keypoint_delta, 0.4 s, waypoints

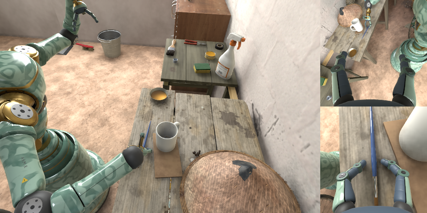R -48 645 379, 11 77 63, 99 -1 -17, 24, tips 0 -17 96, 0 17 97. L -293 339 761, 35 59 -73, -93 30 -20, 83, tips 0 50 96, 0 -49 97. Camera 655, 2 73 68, 100 -3 0

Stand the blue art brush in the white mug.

R500500500512500498488500502t500507500i500493500 L500500500
